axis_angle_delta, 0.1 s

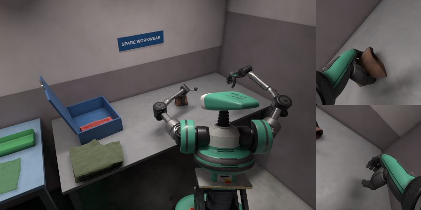R 708 -184 203, 13 5 -99, 94 31 14, 43, tips 15 18 124, 21 76 125, 4 76 125, -12 76 122, -28 78 109. L 743 202 15, 2 1 -100, -96 -29 -2, 53, tips 15 -11 125, 21 -79 125, 4 -80 125, -12 -79 122, -28 -81 109. Base. Camera -803 288 1003, 83 7 -55, 5 -100 -4

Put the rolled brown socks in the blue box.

right position: 0.0 0.0 0.0; thumb: 0.0 0.0 0.0; index: 0.0 0.0 0.0; middle: 0.0 0.1 0.0; ring: -0.1 0.0 0.0; little: 0.0 -0.1 0.0
left position: -0.2 -0.1 -0.3; gripper: 1.7; thumb: 0.2 -2.9 -0.5; index: 0.0 1.8 -0.3; middle: 0.0 1.1 -0.2; ring: 0.0 0.7 0.0; little: 0.0 0.7 0.0
base: 0.0 0.0 0.0
